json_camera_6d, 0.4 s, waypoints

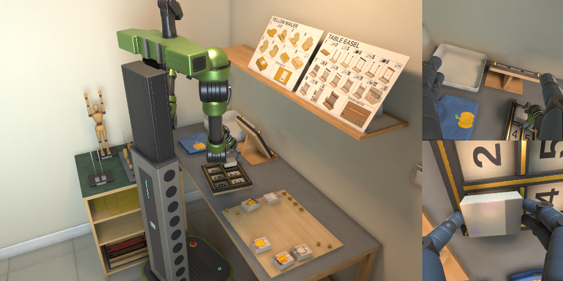R 113 122 2160, 3 86 50, -97 15 -21, 75, tips 0 -47 146, 12 46 147, -12 46 147. L -28 -370 2140, 76 26 59, 52 31 -80, 126, tips 0 75 145, 12 -74 147, -12 -74 147. Base. Camera 1268, -3 -86 -50
{"right": {"position": [0.113, 0.122, 2.160], "rotation": [0.256, 0.482, -0.838, -0.966, 0.153, -0.207], "gripper": 0.075, "thumb": [0.000, -0.047, 0.146], "index": [0.012, 0.046, 0.147], "middle": [-0.012, 0.046, 0.147]}, "left": {"position": [-0.028, -0.370, 2.140], "rotation": [0.396, -0.912, -0.104, 0.516, 0.314, -0.797], "gripper": 0.126, "thumb": [0.000, 0.075, 0.145], "index": [0.012, -0.074, 0.147], "middle": [-0.012, -0.074, 0.147]}, "base": [0.000, 0.000, 0.000]}

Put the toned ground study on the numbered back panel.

{"right": {"position": [0.112, 0.122, 2.162], "rotation": [0.272, 0.470, -0.840, -0.962, 0.156, -0.224], "gripper": 0.072, "thumb": [0.000, -0.046, 0.146], "index": [0.012, 0.043, 0.147], "middle": [-0.012, 0.045, 0.147]}, "left": {"position": [-0.028, -0.370, 2.140], "rotation": [0.396, -0.912, -0.106, 0.515, 0.316, -0.797], "gripper": 0.126, "thumb": [0.000, 0.075, 0.145], "index": [0.012, -0.074, 0.147], "middle": [-0.012, -0.074, 0.147]}, "base": [0.000, 0.000, 0.000]}
